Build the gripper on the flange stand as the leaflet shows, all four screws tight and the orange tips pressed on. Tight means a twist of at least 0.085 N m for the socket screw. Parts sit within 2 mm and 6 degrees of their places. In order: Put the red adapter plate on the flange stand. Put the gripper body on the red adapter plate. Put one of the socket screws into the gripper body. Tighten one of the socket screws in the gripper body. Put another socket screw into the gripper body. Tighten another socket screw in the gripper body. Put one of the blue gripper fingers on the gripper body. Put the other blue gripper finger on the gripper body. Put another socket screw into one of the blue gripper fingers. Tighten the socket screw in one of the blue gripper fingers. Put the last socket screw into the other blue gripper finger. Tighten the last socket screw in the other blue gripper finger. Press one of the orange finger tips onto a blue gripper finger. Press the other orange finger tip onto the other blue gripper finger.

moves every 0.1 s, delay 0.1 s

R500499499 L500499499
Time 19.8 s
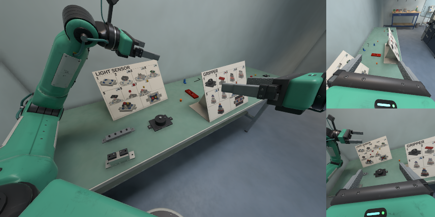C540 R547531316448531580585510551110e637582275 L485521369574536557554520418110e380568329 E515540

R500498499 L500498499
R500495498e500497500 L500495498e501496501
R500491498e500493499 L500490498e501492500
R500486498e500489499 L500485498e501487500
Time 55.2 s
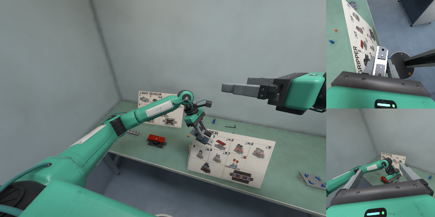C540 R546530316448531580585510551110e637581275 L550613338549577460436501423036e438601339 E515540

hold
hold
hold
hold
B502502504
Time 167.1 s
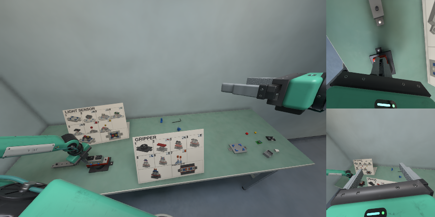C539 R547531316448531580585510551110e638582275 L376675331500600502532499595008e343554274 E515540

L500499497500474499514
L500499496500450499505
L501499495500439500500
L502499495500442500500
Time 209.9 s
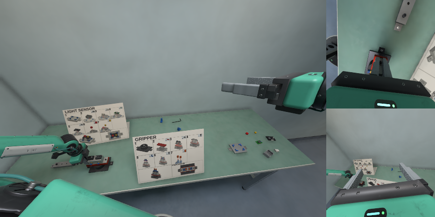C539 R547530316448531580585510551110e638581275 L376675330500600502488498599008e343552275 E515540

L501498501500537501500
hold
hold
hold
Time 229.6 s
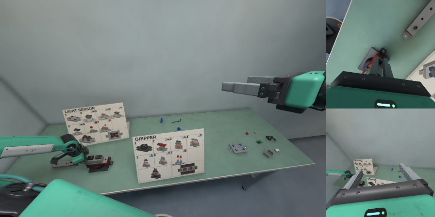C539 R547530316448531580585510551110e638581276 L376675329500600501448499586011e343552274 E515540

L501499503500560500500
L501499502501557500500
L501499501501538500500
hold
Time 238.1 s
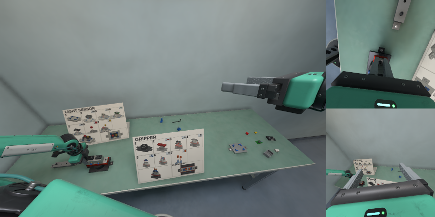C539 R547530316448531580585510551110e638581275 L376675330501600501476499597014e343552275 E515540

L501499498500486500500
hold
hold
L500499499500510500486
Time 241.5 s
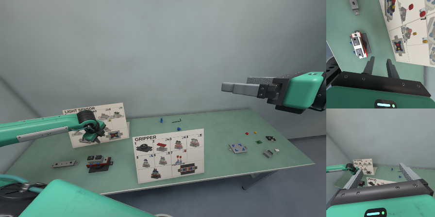C539 R547530316448531580585510551110e638581275 L403641353486596522532483593036e344559279 E515540

L550484539509520509500e527555541
L551488540510519509500
L552492540510519509500
L552498539510519509500
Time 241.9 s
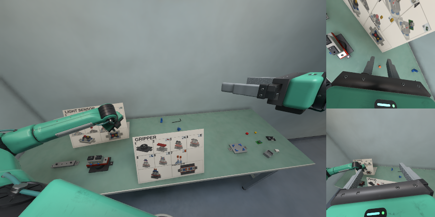C540 R547530316448531580585510551110e638581275 L424635370482590539558478578036e354582295 E515540

L552501539510519509500
L552506538509519509500
L552510538509520509500
L550515537510520508500e539517527
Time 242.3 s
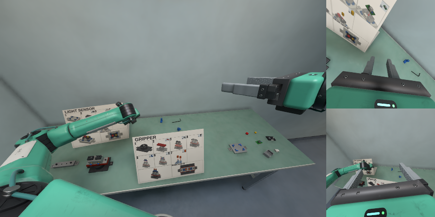C540 R547530316448531580585510551110e637581275 L445636387484582554580479556036e371597311 E515540

L550519537510520508500e537515523
L549522536510519509500e538514521
L548525535510519509500
L547527534509520508500e535499522
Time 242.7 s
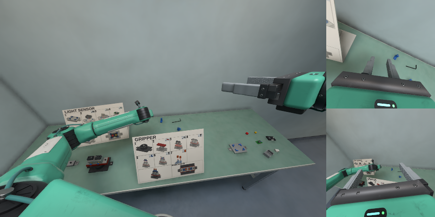C540 R546530316448531580585510551110e637581275 L466644403490572569594485529036e387603321 E515540

L545527533509519508500e533474533
L540526532509518507500e535456539
L535527529508517507500e543450539
L528527527506514506500e548458532
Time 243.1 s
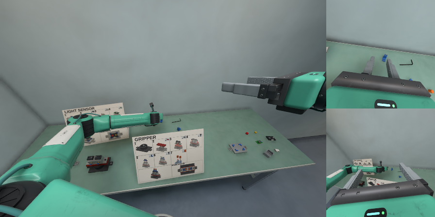C540 R546530316448531580585510551110e637581275 L484655418502562578600495502036e402595333 E515540

L522528526504509504500e549478521
L516527522e544498511
L510524516500502500500e533507504
L503519509e521508501
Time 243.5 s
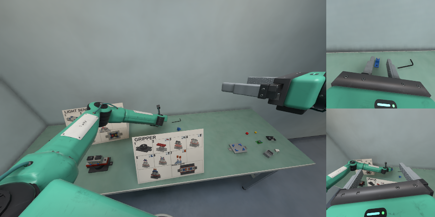C540 R546530316448531580585510551110e637581275 L494666428507558581600500491036e420585343 E515540

L499510503
hold
hold
hold
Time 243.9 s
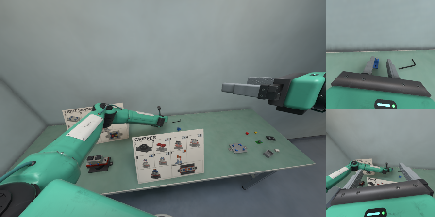C540 R546530316448531580585510551110e637581275 L495670430508558581599500490036e425586343 E515540

L499500499
L498501499
L495507501e506501500
L491514505500501500500e510500501
L493518509e515504500
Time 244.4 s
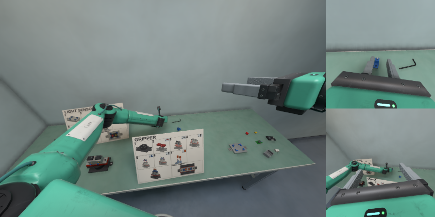C540 R546530316448531580585510551110e637581275 L494672430508559581599500490036e426587343 E515540

L497518511e519511498
L501518511
L501518511
L501515508
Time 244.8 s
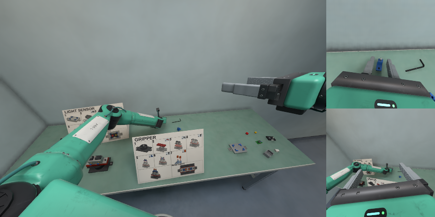C540 R546530316448531580585510551110e637581275 L492680435509559581599500489036e432590343 E515540

L500509505
L500503502
hold
hold
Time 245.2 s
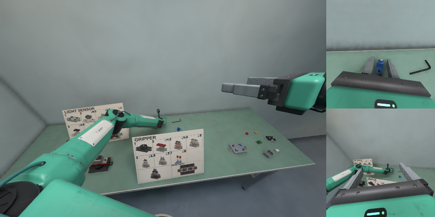C540 R546530316448531580585510551110e637581275 L493685438509559581599500489036e437595341 E515540

hold
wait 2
L497499499
hold
hold
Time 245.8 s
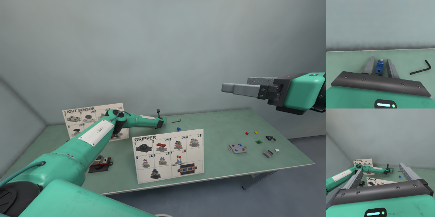C540 R546530316448531580585510551110e637581275 L492685439509559581599500489036e437595341 E515540

hold
L500499499500500500464
hold
hold
hold
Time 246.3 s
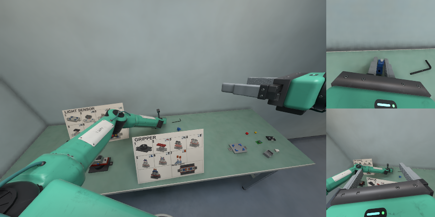C540 R546530316448531580585510551110e637581275 L492685439509559581599500489015e437595341 E515540

hold
hold
L499493498
L499486498
L499477499
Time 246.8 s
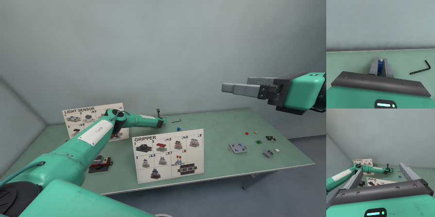C540 R546530316448531580585510551110e637581275 L492684438509559581599500489015e436594341 E515540

L499469500e491478507
L499458500e488470509
L500448499e485463509
L499440499e482460507
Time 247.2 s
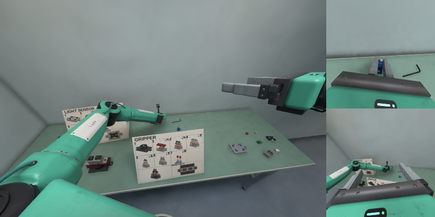C540 R546530316448531580585510551110e637581275 L492669438509558581599500489015e431584344 E515540

L499436500499500500500e483458505
L499434500499502500500e485457504
L500436499498506501500e484455501
Re500502499 L502442496494515504500e484451498
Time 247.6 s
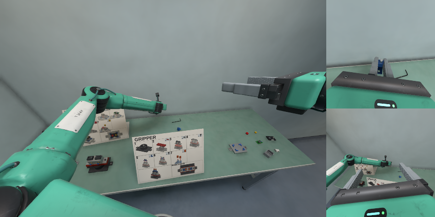C540 R546530316448531580585510551110e637581275 L492643438510559580599500487015e422566347 E515540

L504450490490525506500
L507460477490530505500e479461493
L510469464491531504500e471479490
L512480454493532503500e472489490
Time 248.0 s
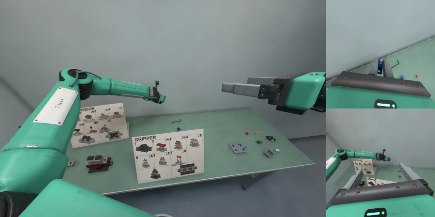C540 R546530316448531580585510551110e637581275 L495624432531570565588504454015e413547344 E515540

L513487448494533501500e475495491
L513493445495534500500
L513495444496534499500
L513498443497534497500
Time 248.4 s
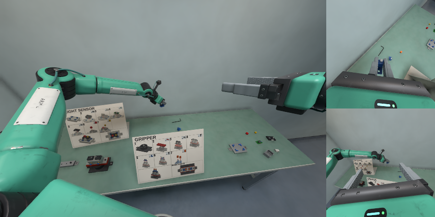C540 R546530316448531580585510551110e637581275 L500619411554575539558501418015e401544340 E515540

L513499443498535494500
L512499443499534492500
L512500443500533491500
L512504444500533489500
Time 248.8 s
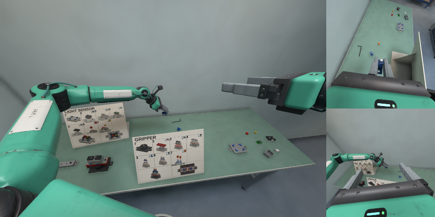C540 R546530316448531580585510551110e637581275 L505619388571570508513497401015e391557336 E515540

L511509446501532488500
L506521463501523490500
L502532483500514493500e509531500
L501534495500507496500
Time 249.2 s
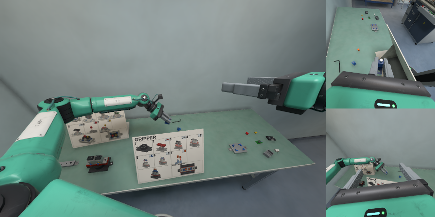C540 R546530316448531580585510551110e637581275 L509625371577560480475500403015e388572334 E515540

L501528498
L500517499
hold
hold
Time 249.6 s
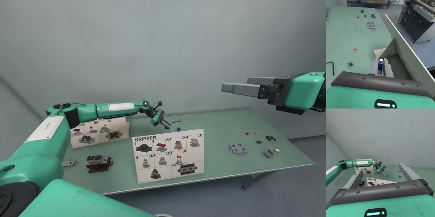C540 R546530316448531580585510551110e637581275 L509635370578558477471500404015e391579333 E515540

hold
hold
B497505504
B492513511
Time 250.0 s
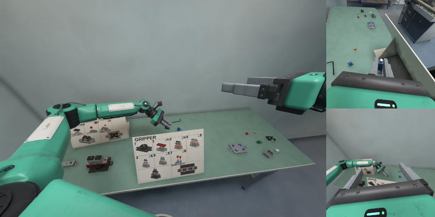C540 R546530316448531580585510551110e637581275 L509635370578558477471501404015e391579334 E515540

B486523520
B481533528
B475542535
B470548541
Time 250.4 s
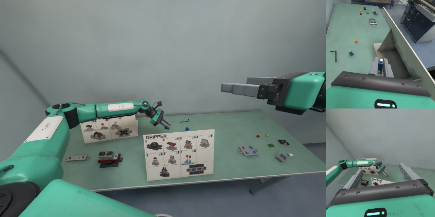C540 R546530315448531580585511551110e639580274 L508635370578559477471500404015e393579335 E515540

B467553546
B465556550
B464557550
B464556550
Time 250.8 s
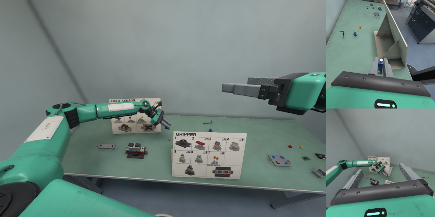C540 R546530315448531580585510551110e642581273 L509635370578558477471500404015e396579336 E515540

L500499498 B465554548
B468550544
B473545538
B478537532
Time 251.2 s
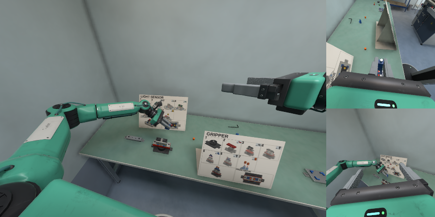C540 R547530316448531580585510551110e642581274 L509635370578558477471501404015e396579336 E515540

B483528524
B489517515
B496508507
hold
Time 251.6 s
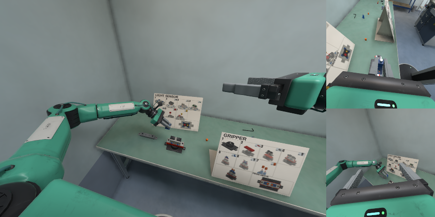C540 R547530316449531580585510551110e640581274 L510635370578558477471501404015e394579334 E515540

hold
hold
hold
hold
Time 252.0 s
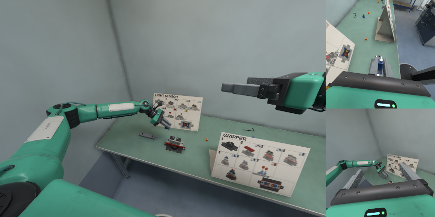C540 R546530316448531580585511551110e637581274 L509635370578558477471500404015e390579333 E515540

hold
hold
hold
hold
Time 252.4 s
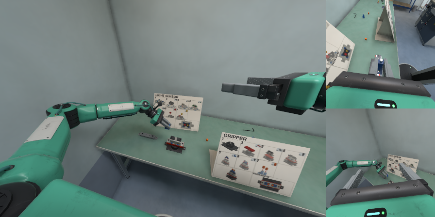C540 R546530316448531580585510551110e637581275 L509635370578558477471501404015e391579334 E515540

hold
L499507498
L499516499
L500527499
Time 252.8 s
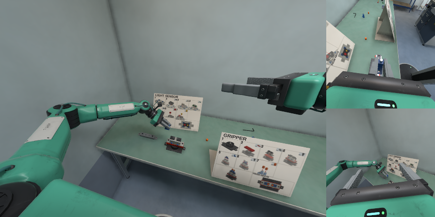C540 R546530316448531580585510551110e637581275 L509637370578558477471500404015e391580334 E515540

L500531500500499500500
L500527499
L500518499
L500508499
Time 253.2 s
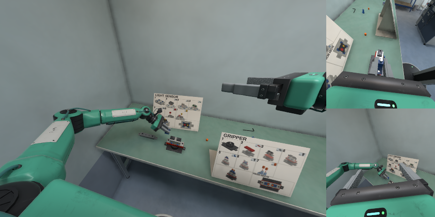C540 R546530316448531580585510551110e637581275 L509649370578558477472500404015e393586332 E515540

hold
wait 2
L500499499
hold
L509500496
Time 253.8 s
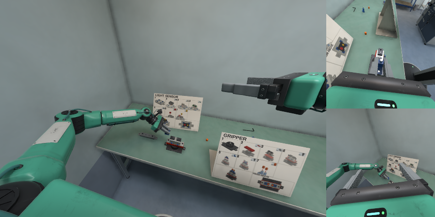C540 R546530316448531580585510551110e637581275 L509650371578558478472500404015e394588333 E515540

L524501492501501500500
L529504490
L520509494
L508510496501500500500
